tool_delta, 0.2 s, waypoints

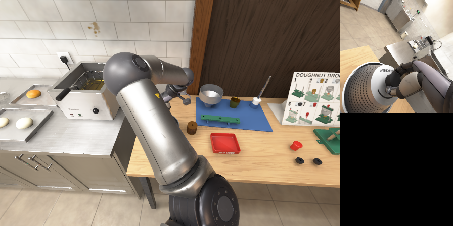R -39 458 450, 0 100 -1, -99 0 -10, 29, tips 12 17 104, 20 59 105, 5 59 106, -8 36 47. Base. Head -61 45. Camera 646, 0 71 71, 100 0 0

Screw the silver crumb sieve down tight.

R501500500499499575485t503517496i499493498m500492497r500500500 B500500500
